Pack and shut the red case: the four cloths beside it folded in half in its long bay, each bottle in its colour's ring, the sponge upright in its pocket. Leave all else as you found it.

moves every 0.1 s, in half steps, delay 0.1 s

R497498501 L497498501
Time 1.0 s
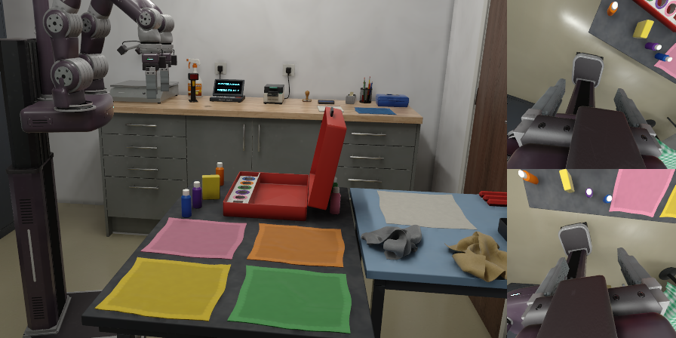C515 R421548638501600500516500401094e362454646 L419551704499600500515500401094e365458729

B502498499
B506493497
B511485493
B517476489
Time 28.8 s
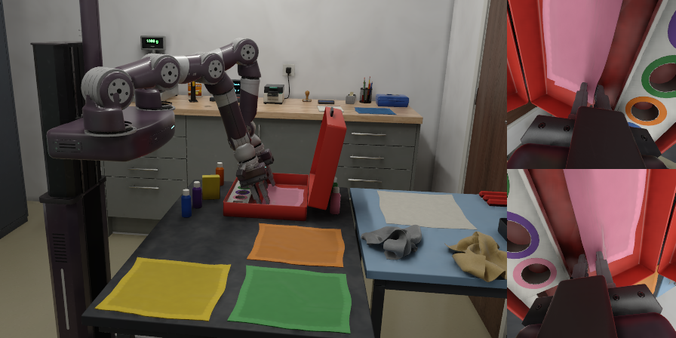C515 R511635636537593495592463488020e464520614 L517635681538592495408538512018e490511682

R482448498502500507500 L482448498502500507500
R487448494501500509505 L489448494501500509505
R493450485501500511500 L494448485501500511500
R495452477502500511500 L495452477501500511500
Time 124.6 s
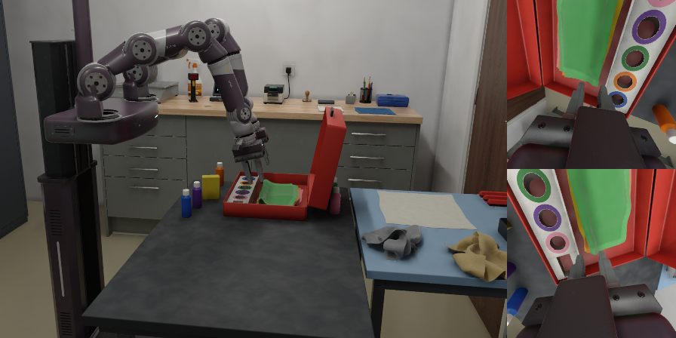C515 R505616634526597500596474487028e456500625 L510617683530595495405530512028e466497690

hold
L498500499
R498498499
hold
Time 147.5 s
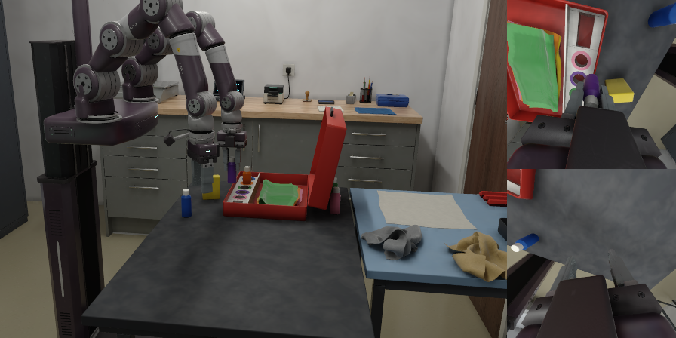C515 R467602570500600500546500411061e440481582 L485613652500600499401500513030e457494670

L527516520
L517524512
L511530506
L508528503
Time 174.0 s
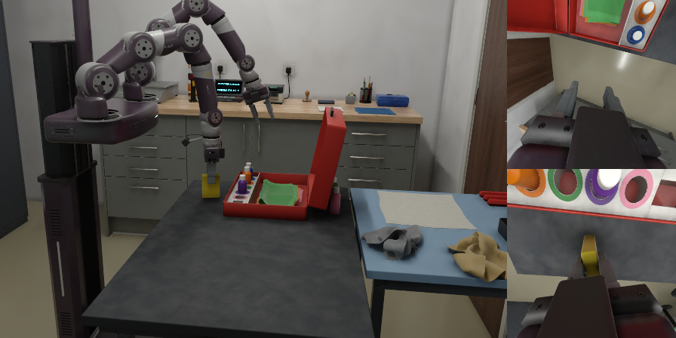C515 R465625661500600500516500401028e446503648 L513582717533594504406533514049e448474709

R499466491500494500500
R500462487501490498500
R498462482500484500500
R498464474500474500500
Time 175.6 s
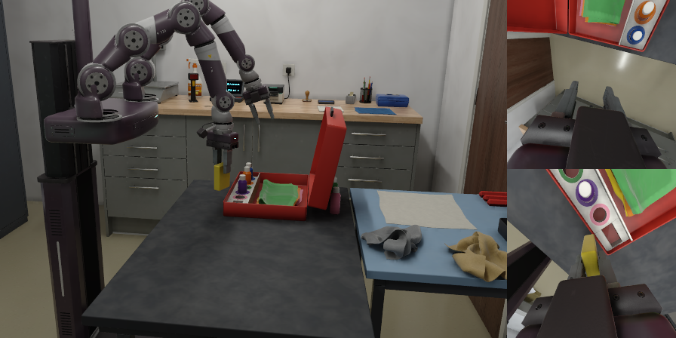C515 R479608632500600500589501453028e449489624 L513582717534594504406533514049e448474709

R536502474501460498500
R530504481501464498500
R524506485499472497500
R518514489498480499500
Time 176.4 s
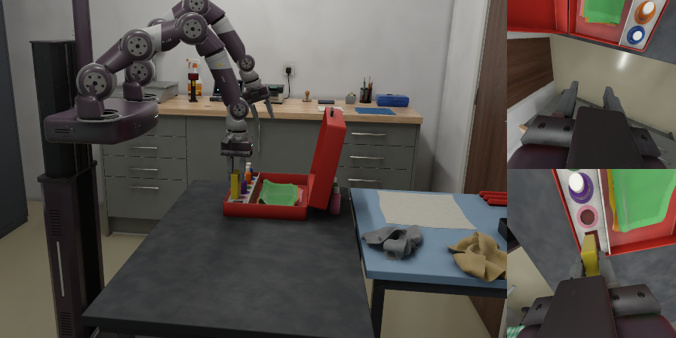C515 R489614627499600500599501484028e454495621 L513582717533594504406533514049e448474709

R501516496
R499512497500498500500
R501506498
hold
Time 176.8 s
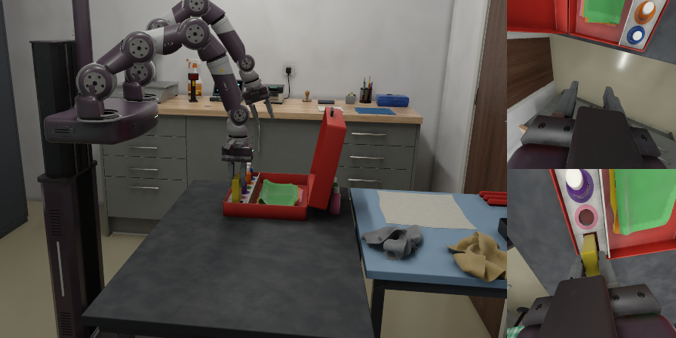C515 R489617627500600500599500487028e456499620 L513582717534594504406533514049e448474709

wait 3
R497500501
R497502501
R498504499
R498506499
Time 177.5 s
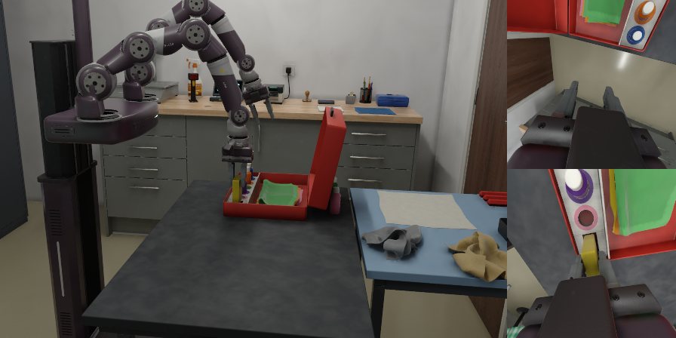C515 R489618627500600500599500487028e456500621 L513582717533594504406533514049e448474709

R496508499
R496510499
R498510499
R498516499
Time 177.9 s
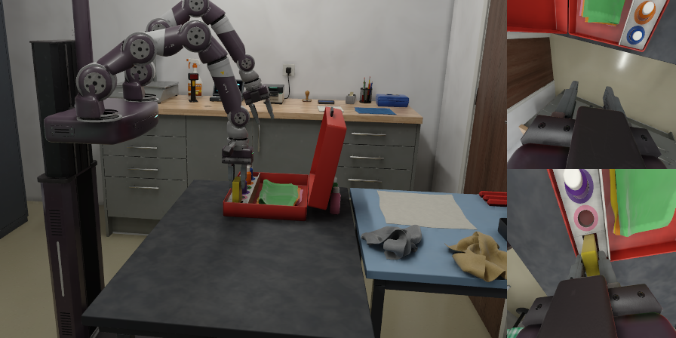C515 R489619627500600500599500487028e457501621 L513581717534594504407533514049e448474709

R498522499
R498526499
R499526502
R497526501
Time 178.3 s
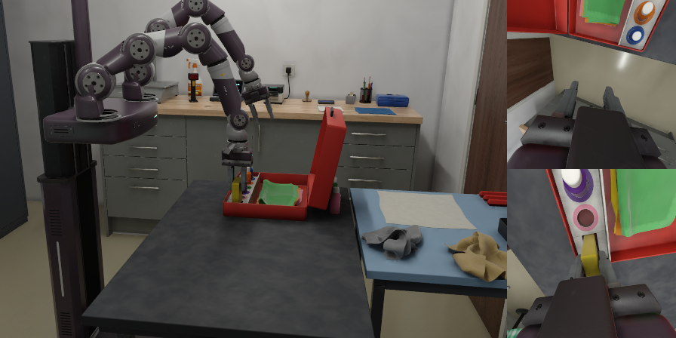C515 R489621626500600500599500487028e457502620 L513582717534594504406533514049e448475709

R497524501
R497520501
hold
R499514504
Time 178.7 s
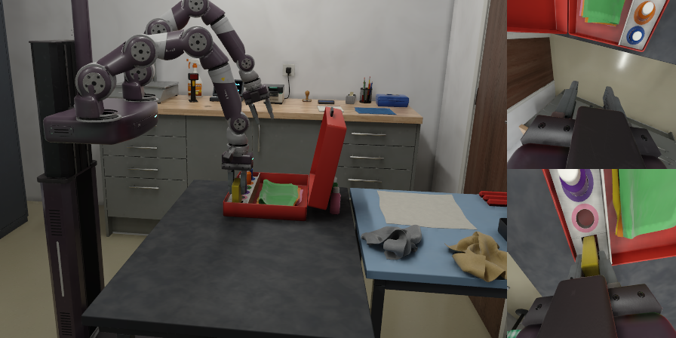C515 R489624626500600501599500486028e458505621 L513582717534594504407533514049e448475709

hold
hold
R497506501
hold
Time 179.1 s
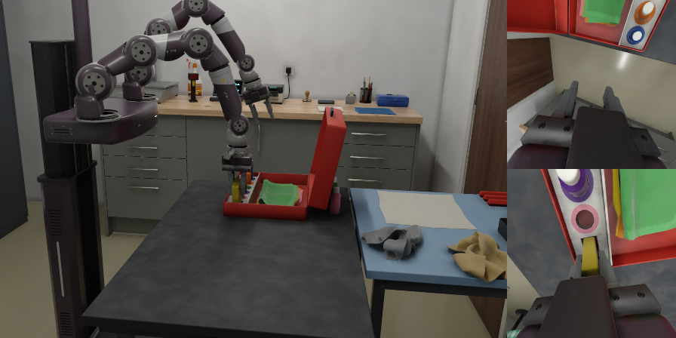C515 R489625627500600500599500487028e459506621 L513582717534594504406533514049e448475709

R497502501498498499500
R497500501
R498494499496500501500
R498488499493500502500
R497486501493500502500
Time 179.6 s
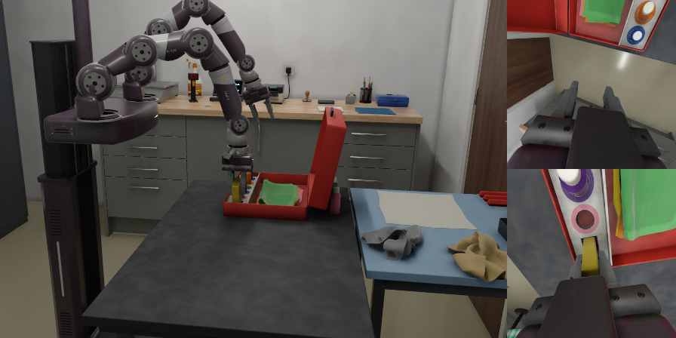C515 R489625627500600499599500487028e458505622 L513582717533594504406533514049e448474709

R497488501491500501500 L496498499
R497492501489500501500
R498494499487500502500
R497498501487500502500
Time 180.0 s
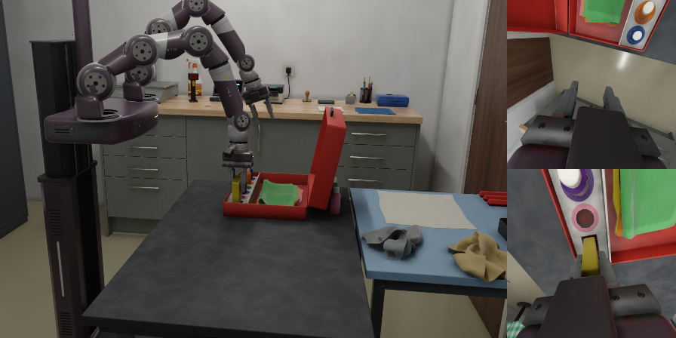C515 R489622627499600491599500487028e457504625 L513582717534594504406533514049e448474709

R499498504487500502500
R499498502489500501500
R499498502492500499500
R498498499
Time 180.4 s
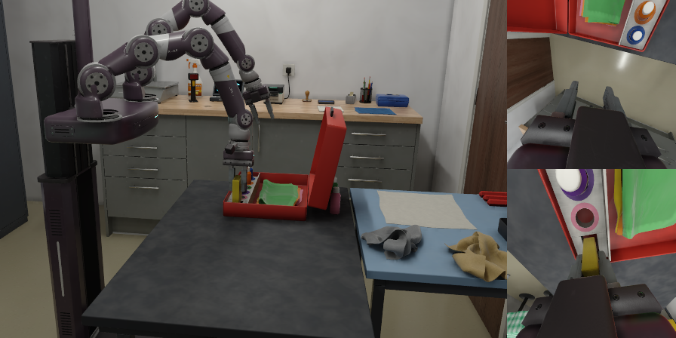C515 R490622628498599483599500487028e457506628 L513582717533594504406533514049e448474709

hold
hold
hold
R497500497
R497504497
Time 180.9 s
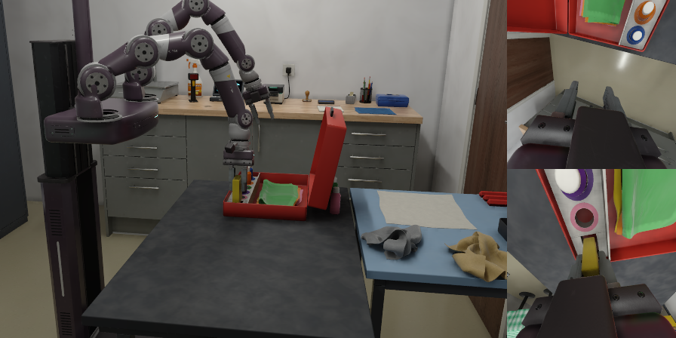C515 R490622628498598482599500487028e457506629 L513582717533594504406533514049e448474709

R497506497
R498508499
R498508499
R498508499
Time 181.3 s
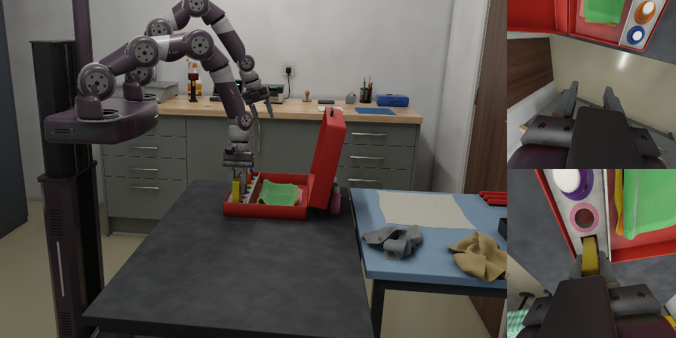C515 R490624628498598482599500487028e457507629 L513582717533594504406533514049e448474709

R497506497
hold
R498500499
hold
R498498499
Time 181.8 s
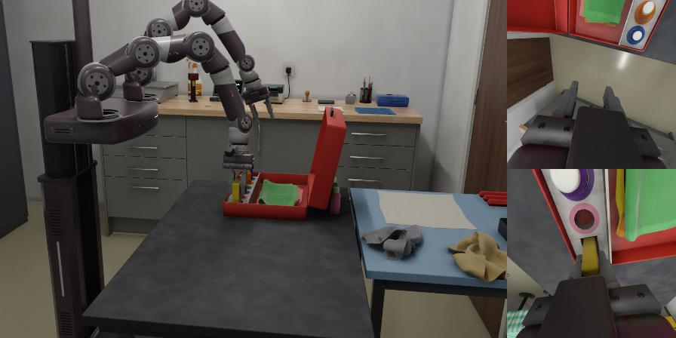C515 R490625628498598482599500487028e458508629 L513582717533594504406533514049e448474709

hold
R498500499
R498504499
R498506499
R499510497
R497512497
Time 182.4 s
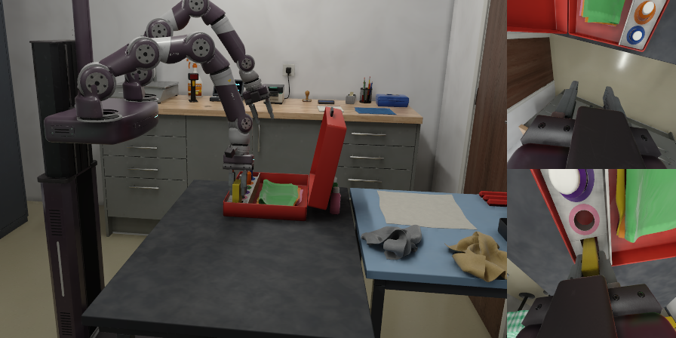C515 R490626628498598482599500487028e458509629 L513582717533594504406533514049e448474709

R496512499
R498510499
R500510500
R498508499
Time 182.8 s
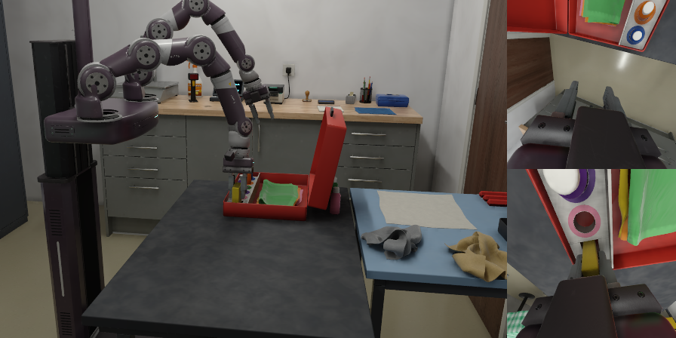C515 R490629628498598482599500487028e459512629 L513582717533594504406533514049e448474709

R498506499
hold
hold
hold
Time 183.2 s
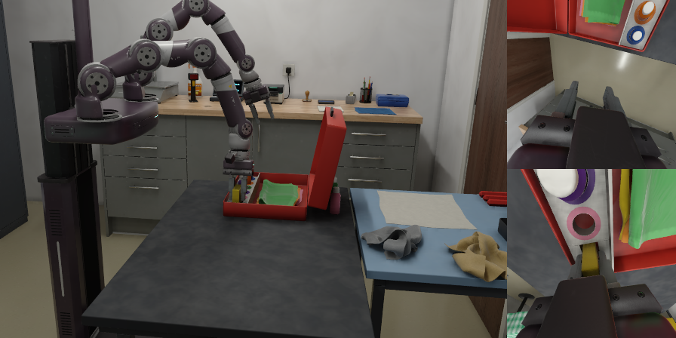C515 R490630628498598482599500487028e459513629 L513582717533594504406533514049e448474709

R496498499500500500513
hold
hold
hold
R499494497
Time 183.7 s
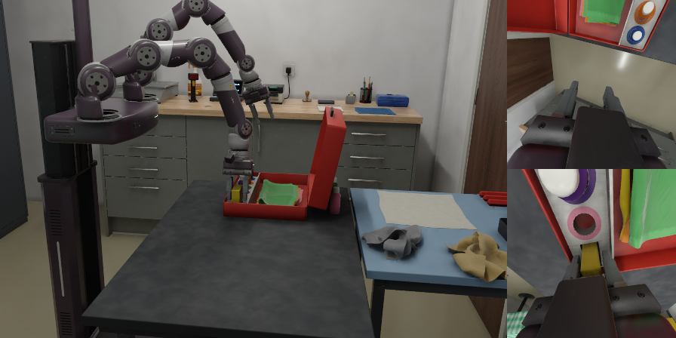C515 R489630628498598481599500487041e459513629 L513582717533594504406533514049e448474709

R499488497
R498476499
R498462499
R498448499
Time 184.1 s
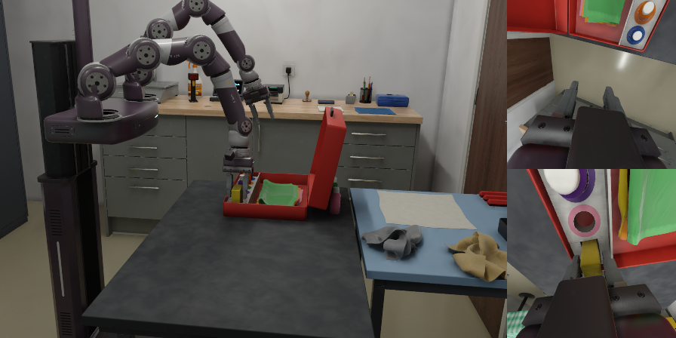C515 R489627628498598481599500487041e458511629 L513582717533594504406533514049e448474709

R498438499
R499438496507502498500
R501444490519508494500
R503450480527516490500
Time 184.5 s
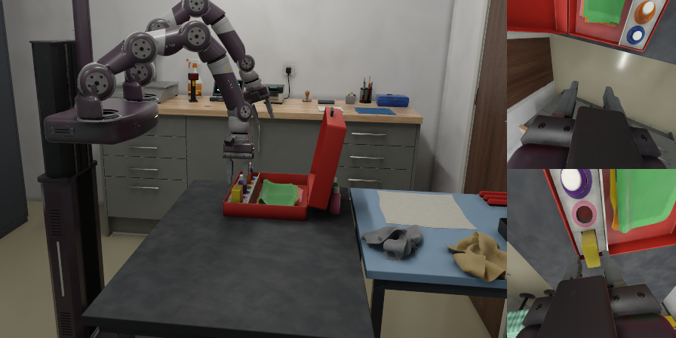C515 R490614627500599487599498485041e454498625 L513582718533594504406533514049e448474709

R505450474525520488500
R504454470518526489503
R503460465511532491500
R504466463504534493500
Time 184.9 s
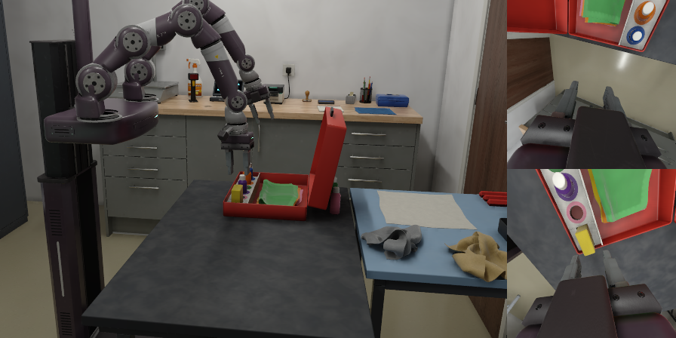C515 R491605621507600501594494466044e450488616 L513582717533594504406533514049e448474709

R505470461502536494500
R503474461502536494500
R504476459504536495500
R504478459504536495503
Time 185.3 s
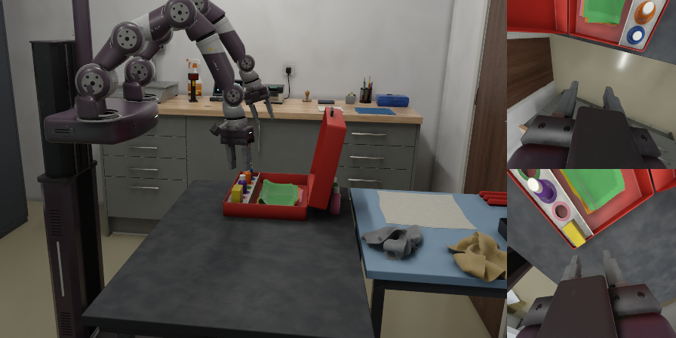C515 R492600614511599501584491446044e448485612 L513582717533594504406533514049e448474709

R503480461501536496500
R501480460501536496500
R501482460503536497500
R501484460503536497500
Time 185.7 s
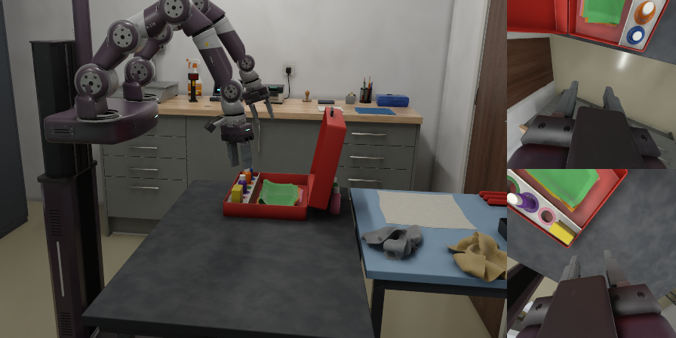C515 R493595605514599500564491424047e445481606 L513582717533594504406533514049e448474709

R501486460503536499500
R501488460503536499500
R501488460503536497500
R501490460503536497500
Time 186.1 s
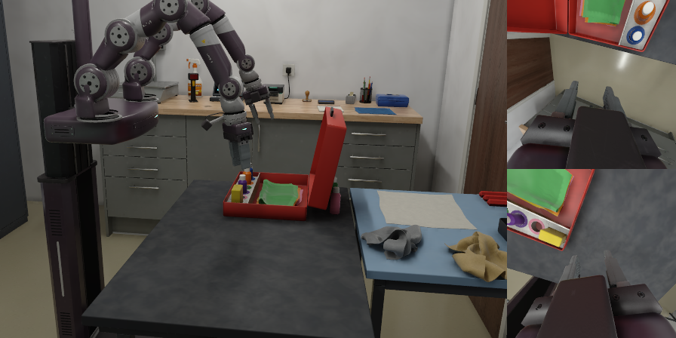C515 R494593597515599499545492411047e444480603 L513582717533594504406533514049e448474709

R499490460503536497500
R499492460503536499503
R501492460503536499500
R501494460504536499500
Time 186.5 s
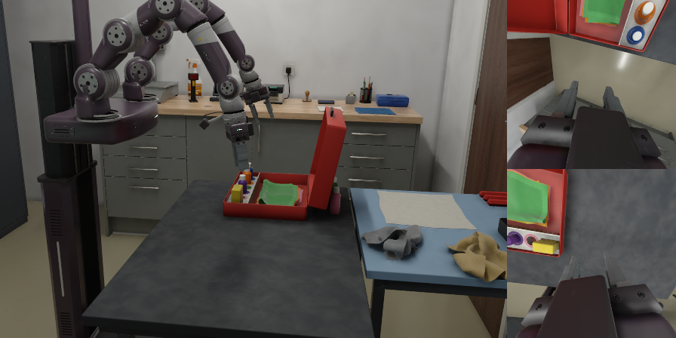C515 R494591588516599497517494402050e443480597 L513582717534594504406533514049e448474709

R498494461505536498500
R498496461503534497500
R500496462503532499500
R499496466503530499500
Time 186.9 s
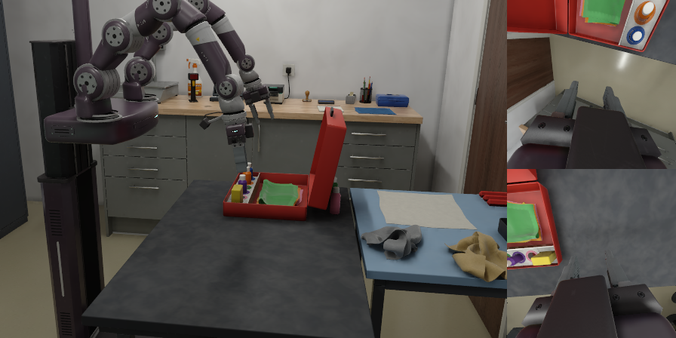C515 R494591581517599496495497400050e442480594 L513582717533594504406533514049e448474709

R500496468503530499500
R499496472503526499500
R500498477503520499500
R499498485501514498500
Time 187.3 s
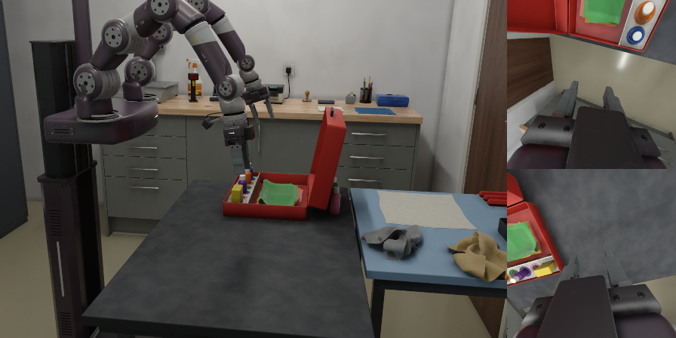C515 R495590574517599495473500404050e442481590 L513582717533594504406533514049e448474709

R497498490500510500500
R498498495500506500500
hold
hold
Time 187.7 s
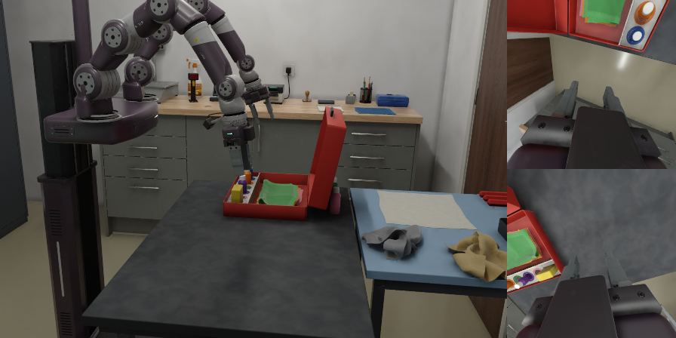C515 R495590573517598495469500405050e442481590 L513582717533594505406533514049e448474709

hold
hold
hold
R497498501
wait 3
B503498505
B511493519
B521485538
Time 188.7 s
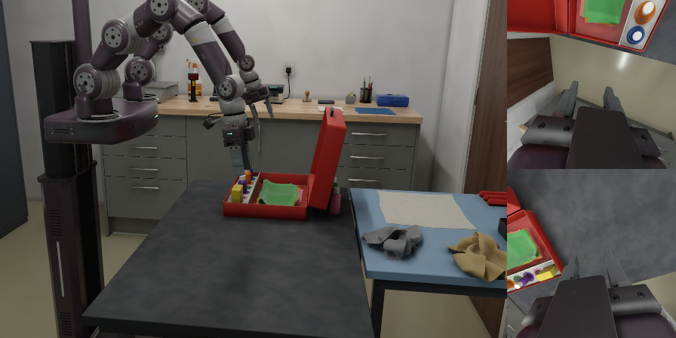C515 R495590573517598495469500405050e443481590 L513582718534594505406533513049e448474709

B530480553
B533478557
B531480553
B523485540
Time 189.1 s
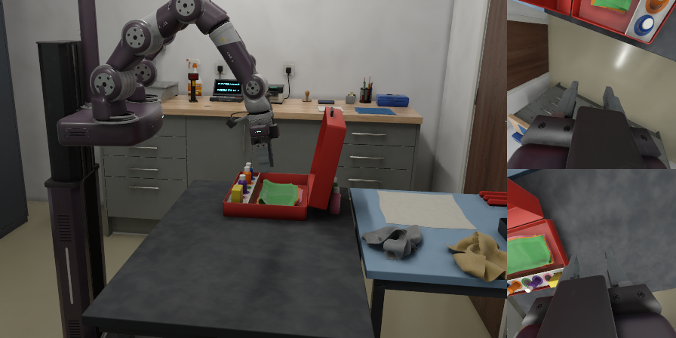C515 R516590581517598497482500402050e461481591 L514582727533594509405533501049e451475710

B512492521
hold
hold
hold
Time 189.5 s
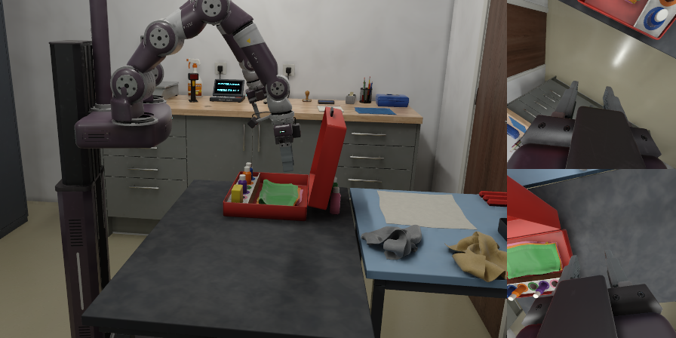C515 R527591587517599498489500401050e471480593 L515582732532594511406533494049e452474710

hold
L507502498500500500500
L503500499
hold
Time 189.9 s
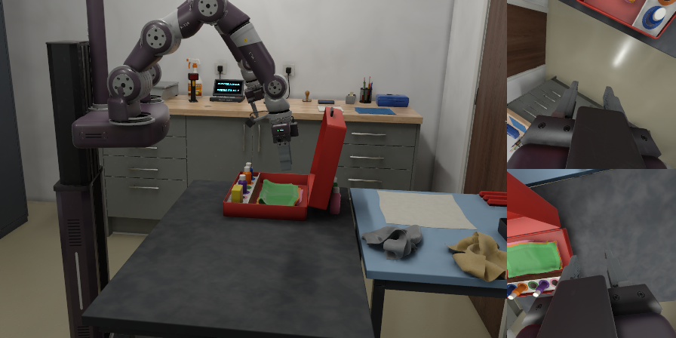C515 R527590587517598498489500401050e471481593 L514582732532594511406533494049e452475710

hold
R496498501
R500506500e502510501 L498498499e498506499
R500516500e502518501 Le494510498
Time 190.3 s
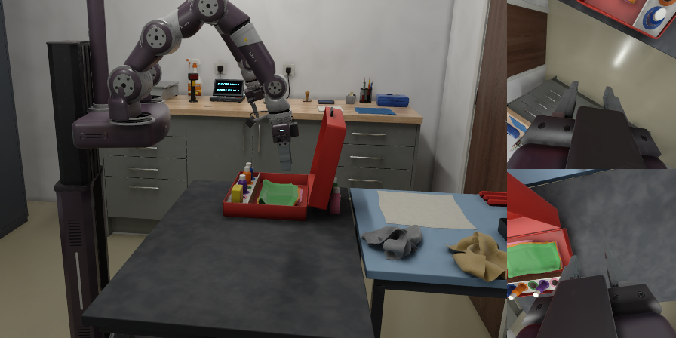C515 R526590587517598498489500401050e471481593 L514582732532594511406533494049e452474710

R498524499e500526500 Le489514496
R498528499e500532500 L498496499e485516495
R498532499e500538500 Le483520494
R498534499e500540500 Le481522494
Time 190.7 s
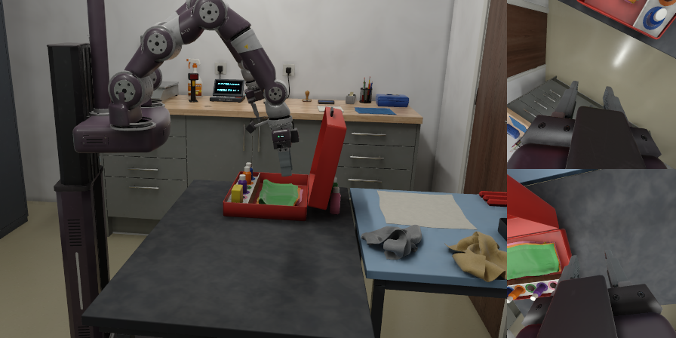C515 R527596587517598498489500401050e471488593 L514582732532594511406533494049e449478709

R498534499e502538501 Le483524494
R498532499e502534501 Le485522495
R498526499e502528501 L498500499e489518496
R497518501e502522501 Le494514498
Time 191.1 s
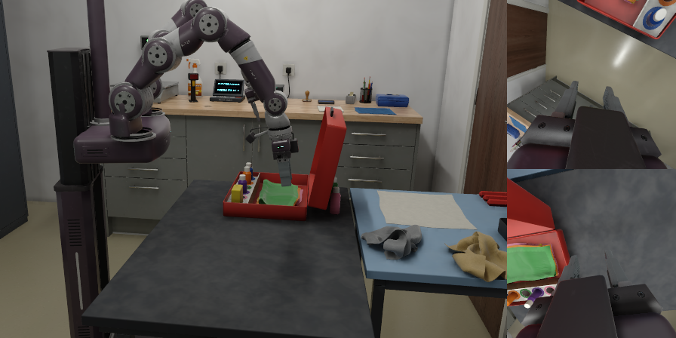C515 R527603587517598498489500401050e471493593 L514582732532594511406533494049e446481708

R497508501
hold
hold
hold
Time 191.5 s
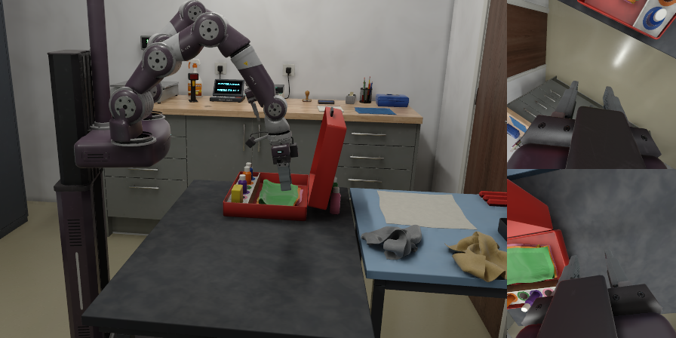C515 R527605587517598498489500401050e471496593 L514582732532594511406533494049e445483708

hold
L499494496498498499500
L502490488496494499505
L506480477493488496500
L511472468489484494504
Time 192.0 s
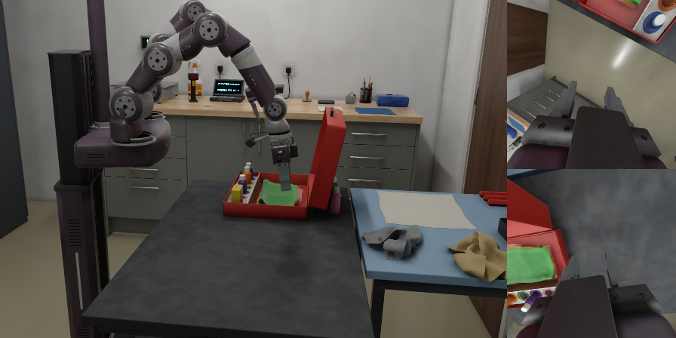C515 R527605587517598498489500401050e471496593 L515581730532594511406533491054e445482707

L516464459486480493500
L521460452484476490504
L523458445480472489500
L526458441480470491504
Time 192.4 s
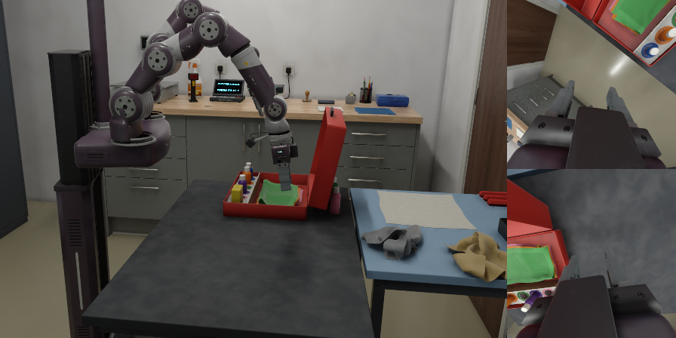C515 R527605587517598498489500401050e471496593 L520572720537593506412537469062e442479703

L527458440480470491500
L529462440480472489505
L530464438479472488500
L530468438479472488504
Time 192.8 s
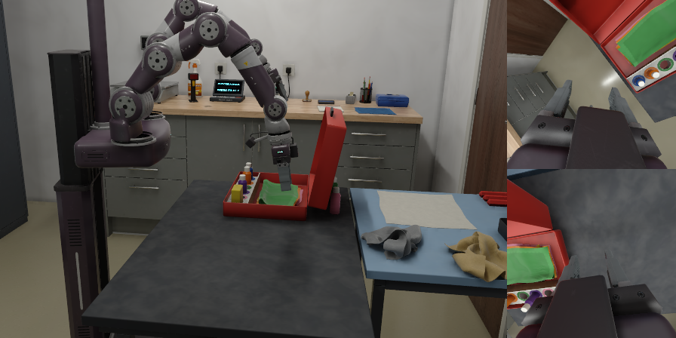C515 R527605587517598498489500401050e471496593 L526564707543590502424537446071e441478698

L530470438480470489500
L532474439480470489505
L534478438478470490500
L535480436478472490503
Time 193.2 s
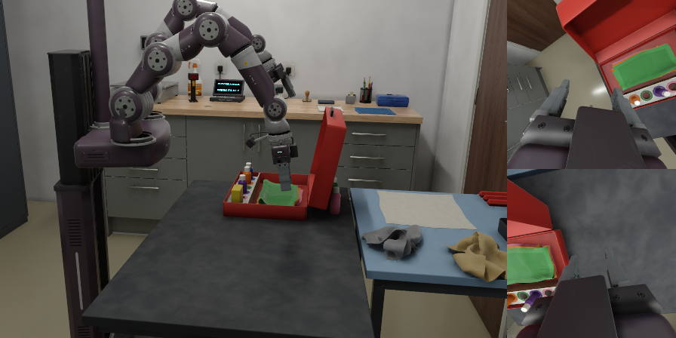C515 R526605587517598498489500401050e471496593 L532560696548588500439534429080e441478695

L536482432477474488500
L540484427475476487503
L544486422475476487500
L548486421475476485503
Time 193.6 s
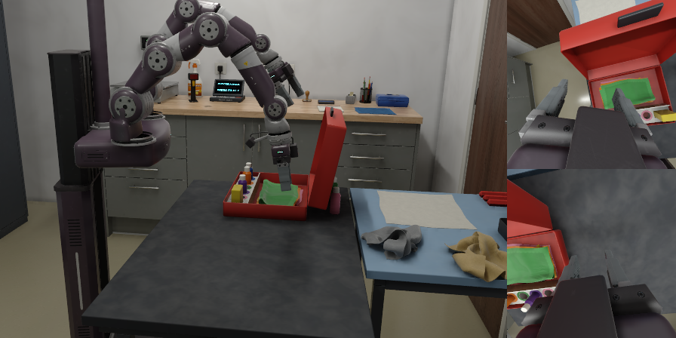C515 R526605587517598498489500401050e471496593 L540556682555583496456525414086e444480690

L548488421475476485500
L548488421475478487503
L546490427477480488500
L544490433479480488500
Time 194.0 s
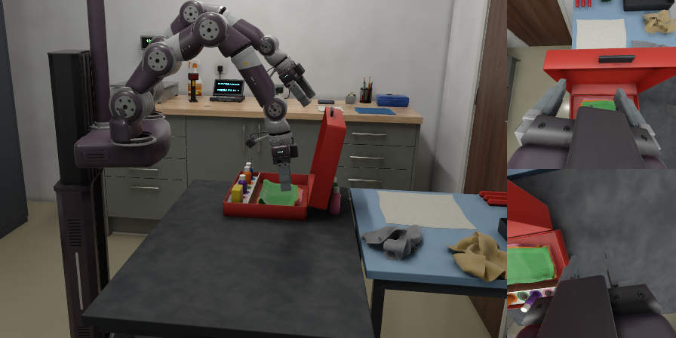C515 R527605587517598498489500401050e471496593 L552554663564576492476511404092e451485682

L537492443480484489500
L529494453484486490500
L519496469490490492500
R497498501 L513498481493494496500
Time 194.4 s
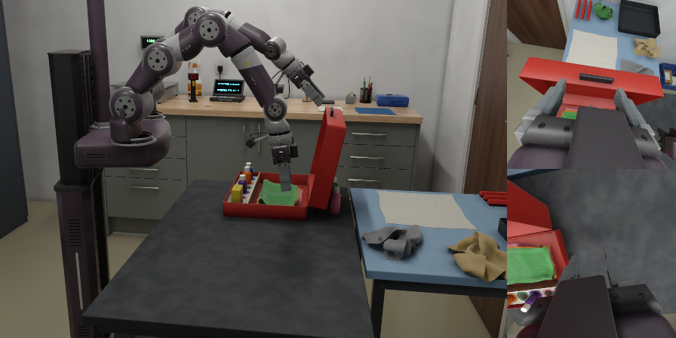C515 R527605587517598498489500401050e471496593 L559554653569572492487501401092e455490677

hold
hold
hold
hold
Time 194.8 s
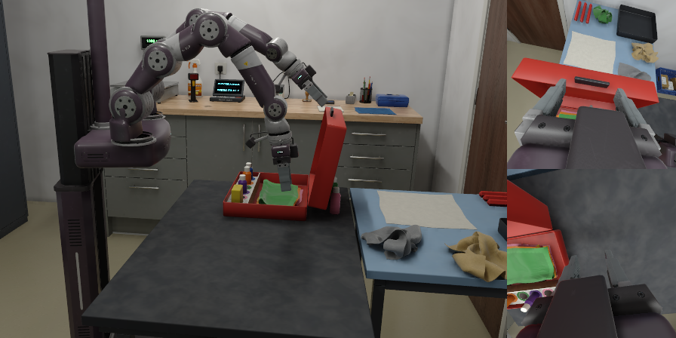C515 R527605587517598498489500401050e471496593 L560554652570571491488500401092e456490677

L497498501
L500500500
L504506499
L511512499
L515516499
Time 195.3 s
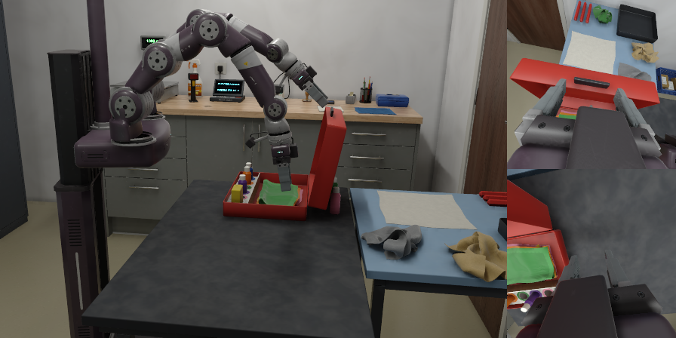C515 R526605587517598498489500401050e471496593 L561555652570571491487500401092e457491677

L518522498
L520522498
L518520498
L513514498
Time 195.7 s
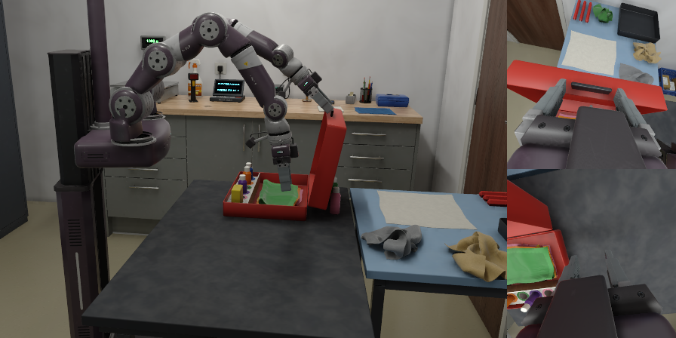C515 R527605587517598498489500401050e471496593 L566560651570571491487500401092e462497675

L506508500
hold
hold
L497498501501502498493
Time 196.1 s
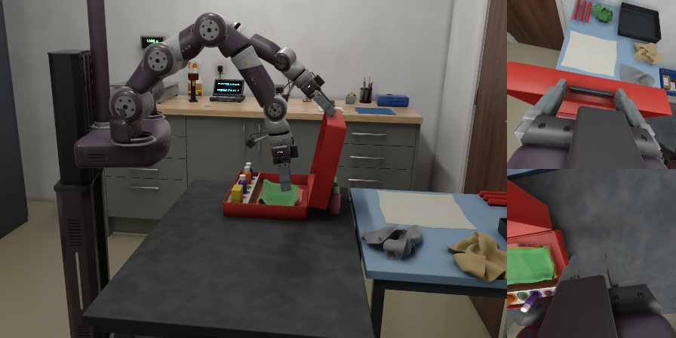C515 R527605587517598498489500401050e471496593 L567561651570571491487500401092e463498675

L497498501
L497498501500500500493
hold
L497498501500500500493
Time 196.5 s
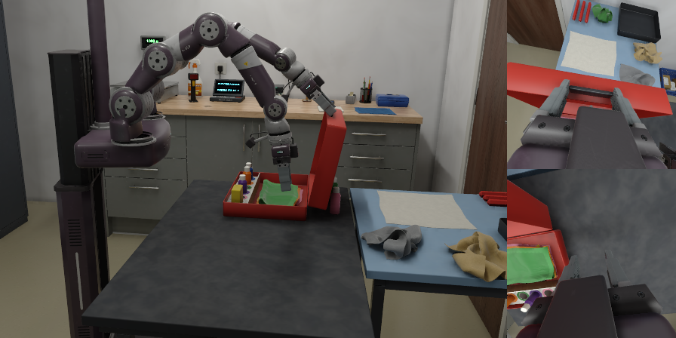C515 R527605587517598498489500401050e471496593 L567561650570571491487500401080e463498675

hold
hold
L497498501500500500504
hold
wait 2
